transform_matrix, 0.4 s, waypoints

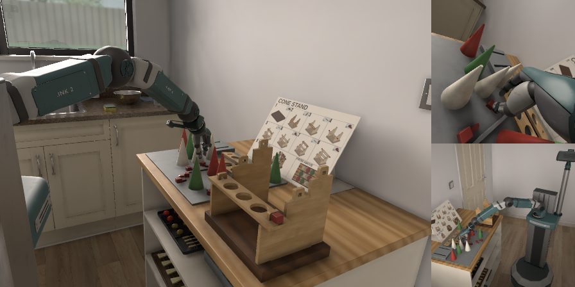R 622 -541 59, 5 -7 -100, 71 -70 8, 9, tips 15 30 124, 15 64 125, 6 43 74. Base. Camera -490 -259 473, 91 -27 -31, -28 -96 4
matrix: 0.699 0.713 0.053 0.622 0.715 -0.696 -0.065 -0.541 -0.010 0.084 -0.996 0.059; gripper: 0.009; thumb: 0.015 0.030 0.124; index: 0.015 0.064 0.125; middle: 0.006 0.043 0.074
base: 0.000 0.000 0.000

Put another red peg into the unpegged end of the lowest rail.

matrix: 0.699 0.713 0.053 0.622 0.715 -0.696 -0.065 -0.543 -0.009 0.083 -0.996 0.059; gripper: 0.010; thumb: 0.015 0.029 0.124; index: 0.015 0.065 0.125
